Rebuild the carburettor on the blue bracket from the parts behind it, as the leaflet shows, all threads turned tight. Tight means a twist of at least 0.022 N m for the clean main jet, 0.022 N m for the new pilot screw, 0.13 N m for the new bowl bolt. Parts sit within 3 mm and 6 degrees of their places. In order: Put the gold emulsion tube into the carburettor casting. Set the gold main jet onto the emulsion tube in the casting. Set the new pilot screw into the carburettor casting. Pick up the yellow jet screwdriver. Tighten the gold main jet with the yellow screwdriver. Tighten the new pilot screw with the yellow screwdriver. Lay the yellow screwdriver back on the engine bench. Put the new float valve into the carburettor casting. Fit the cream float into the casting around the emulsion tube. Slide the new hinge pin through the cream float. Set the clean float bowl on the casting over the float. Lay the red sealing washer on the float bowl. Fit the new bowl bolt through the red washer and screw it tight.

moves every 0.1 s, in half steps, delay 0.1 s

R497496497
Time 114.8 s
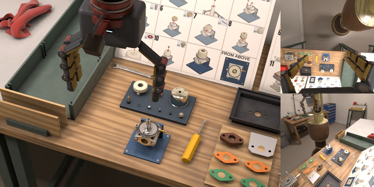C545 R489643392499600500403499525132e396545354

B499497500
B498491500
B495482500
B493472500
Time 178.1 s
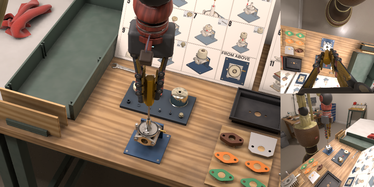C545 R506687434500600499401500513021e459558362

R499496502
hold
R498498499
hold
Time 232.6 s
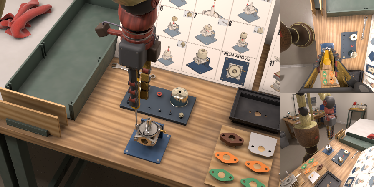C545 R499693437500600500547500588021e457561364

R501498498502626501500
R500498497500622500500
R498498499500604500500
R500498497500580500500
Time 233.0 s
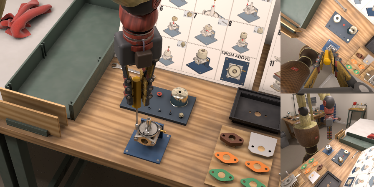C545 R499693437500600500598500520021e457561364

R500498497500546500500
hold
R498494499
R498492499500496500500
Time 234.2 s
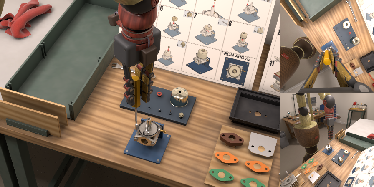C545 R498693437500600500570500571021e457561363

R500498497498374499500
R500496497500374500500
R501496496500374500500
R501496496500372500500
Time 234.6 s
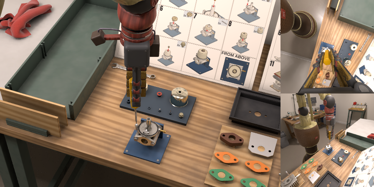C545 R498693437500600500489500599021e457561363

R501496496498372499500
R500496497498376499500
R500498497500394500500
R500498497500416500500
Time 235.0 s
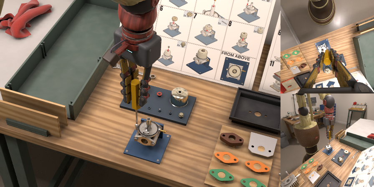C545 R499693436500600500416500554021e457560363

R500500497500440500500
R501500498500460500500
R500500500500480500500
hold
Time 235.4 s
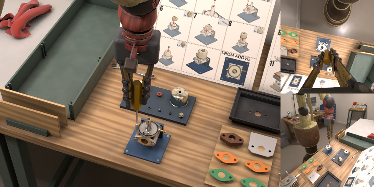C545 R499693436500600500401500510021e457561363

R499498502
R499498502
R499498502
hold
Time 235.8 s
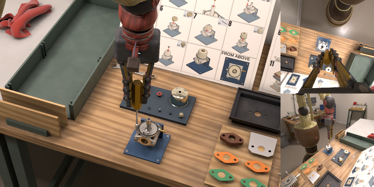C545 R499693437500600500400500507021e457561364

R499496502
hold
R498498499
hold
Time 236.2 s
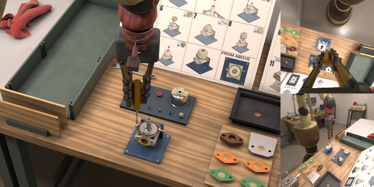C545 R499693437500600499400500507021e457561364

R498500496
hold
hold
R500498497500534500500
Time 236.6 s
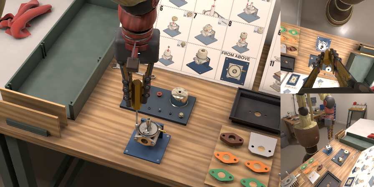C545 R499693437500600500400500507021e457561364

R500498497500572500500
R500498497500604500500
R500498497502618501500
R500498497502624501500
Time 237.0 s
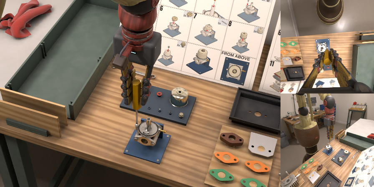C545 R499693437500600500412500548021e457561364

R500498497502626501500
R500498497500628500500
R500498497500628500500
R498498496501628498500
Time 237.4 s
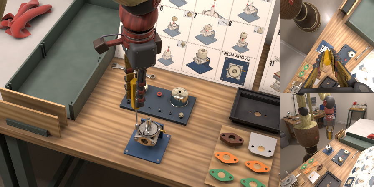C545 R499693437500600500482500598021e457561364

R498498496503628500500
R498498496503628500500
R500498497502628501500
R498498499500626500500
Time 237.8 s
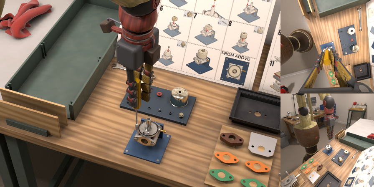C545 R499693437500600501566500576021e457561363

R498498499500622500500
R498498499500604500500
R500498497500580500500
R500498497500546500500
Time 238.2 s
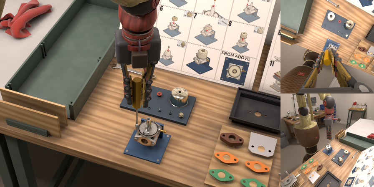C545 R499693437500600500600500502021e457561364

hold
R500494497
R500492497501496498500
R500492497500476500500
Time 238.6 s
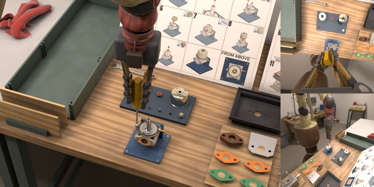C545 R499693437500600500598500482021e457561364

R498494496500452500500
R500494497500418500500
R501496498500392500500
R503496500500378500500
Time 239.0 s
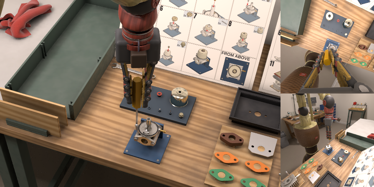C545 R499693436500600500599500514021e457561363

R503496500500374500500
R500496500500374500500
R498496499498374499500
R497498500498372499500
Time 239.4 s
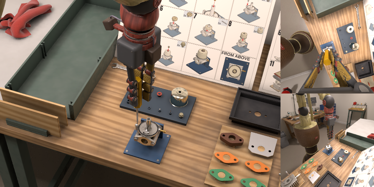C545 R499693437500600500553500585021e457561363

R499496502500372500500
R500496500500374500500
R498496499500374500500
R497498497498372499500
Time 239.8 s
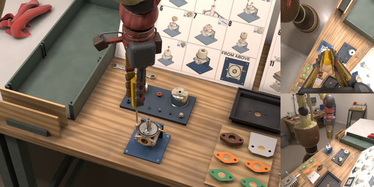C545 R499693437500600500467500594021e457561364

R497498500498376499500
R498498499498394499500
R498498499500416500500
R497500497500440500500
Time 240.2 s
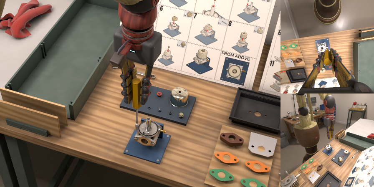C545 R499693437500600500408500538021e457561364

R498500499500460500500
R500500497500480500500
R499498494
hold
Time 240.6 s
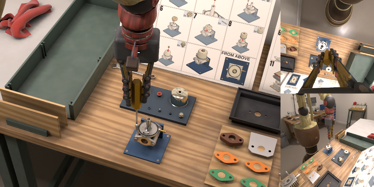C545 R499693437500600500400500508021e457561364

R499498494
R499498494
hold
R499496494
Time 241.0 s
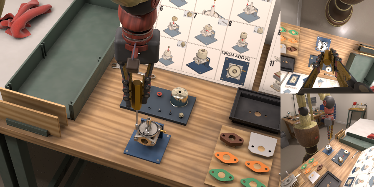C545 R499693437500600500400500508021e457561364

R499496494
R500498497
hold
R500500500
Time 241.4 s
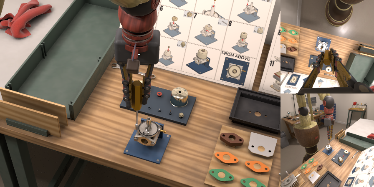C545 R499693437500600501400500508021e457561363

hold
hold
hold
R498498499500534500500
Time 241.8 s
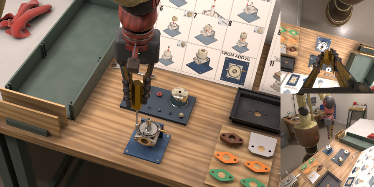C545 R499693437500600500400500508021e457561364

R498498499500572500500
R498498499500602500500
R500498497500616500500
R500498497503626500500
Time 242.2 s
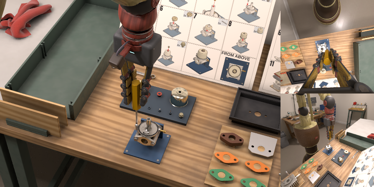C545 R499693437500600499418500557021e457561364

R500498497503628500500
R500498497501628498500
R500498497500628500500
R498498499502628501500
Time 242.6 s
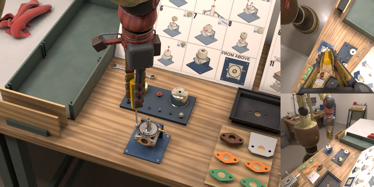C545 R499693437500600500493500600021e457561364

R498498499502626501500
R498498499501626498500
R498498499501628498500
R500498497503628500500
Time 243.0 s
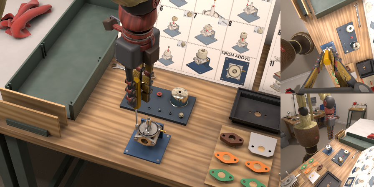C545 R499693437500600500573500568021e457561364

R500498497503624500500
R501498498502604501500
R501498498500580500500
R500498497500546500500
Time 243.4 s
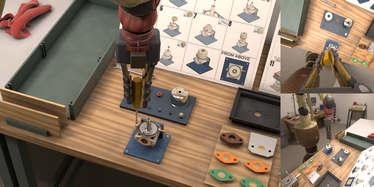C545 R499693437499600500600501496021e457561364

hold
R500494497
R498492499498496499500
R500492500498476499500
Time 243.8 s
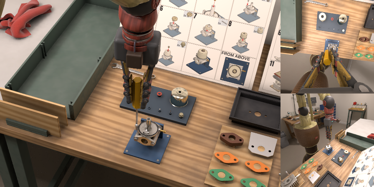C545 R499693437500600500598500482021e457561364

R500494500500450500500
R498494499500418500500
R497496497500392500500
R497496497500378500500
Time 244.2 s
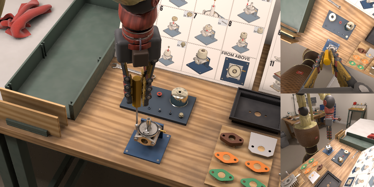C545 R499693437500600500597500524021e457561364

R498496499500374500500
R500496497500374500500
R500496497500374500500
R498498496500374500500
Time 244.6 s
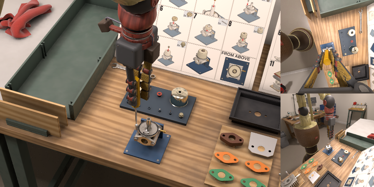C545 R498693437500600500543500590021e457561363

R500496497498374499500
R500496497498372499500
R500496497497372500500
R500498497499372502500
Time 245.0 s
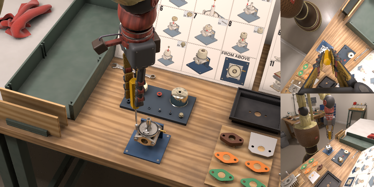C545 R498693437500600500457500590021e457561363

R500498497500376500500
R501498496500394500500
R501498496500416500500
R501498498500442500500
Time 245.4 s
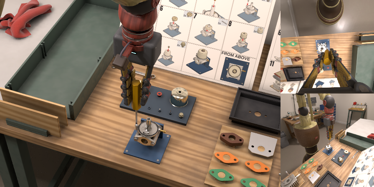C545 R499693436500600500405500531021e457561363

R500500500500462500500
R498500499500480500500
R498498499
R497498500501498498500
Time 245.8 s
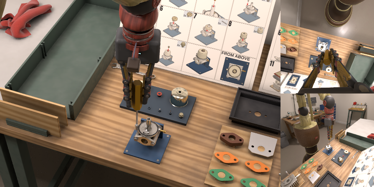C545 R499693437500600500400500508021e457561364

R499498502
R499498502
hold
R499496502
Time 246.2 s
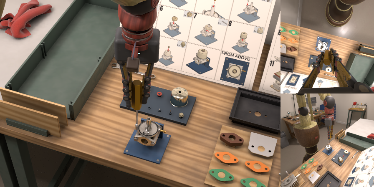C545 R499693437500600499400500507021e457561364

hold
R500498500
R500500497
hold
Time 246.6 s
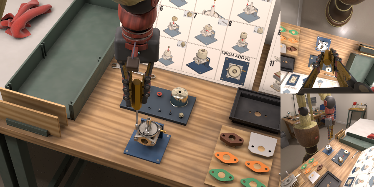C545 R499693437500600499400500507021e457561364

hold
R500498497500516500500
R500498497500534500500
R500498497500554500500
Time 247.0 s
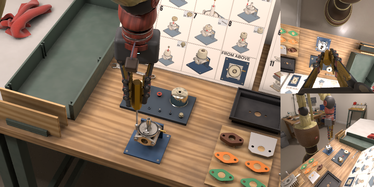C545 R499693437500600500401500514021e457561364

R498498496502570501500
R498498496502588501500
R498498496502600501500
R500498497500606500500
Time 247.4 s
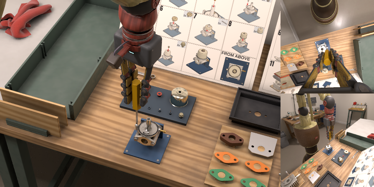C545 R499693437500600500422500562021e457561364

R500498497500606500500
R500498497502606501500
R500498497502606501500
R500498497502606501500
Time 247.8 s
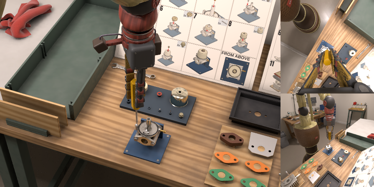C545 R499694437500600500485500599021e457561364

R498498499500606500500
R497498497500606500500
R497498497501606498500
R498498496503606500500
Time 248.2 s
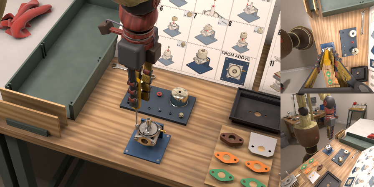C545 R499694437500600499556500583021e457561364

R500498497503606500500
R498498499502606501500
R498498499500604500500
R498498499500588500500
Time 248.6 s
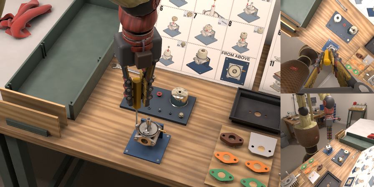C545 R499694437500600500597500523021e457561364

R500498497503566500500
R500498497503538500500
hold
hold
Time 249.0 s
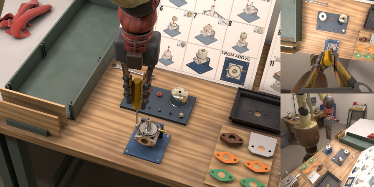C545 R499694436500600501598500482021e457561363

hold
R500494500500500500500
R500492497500496500500
R500492497500476500500
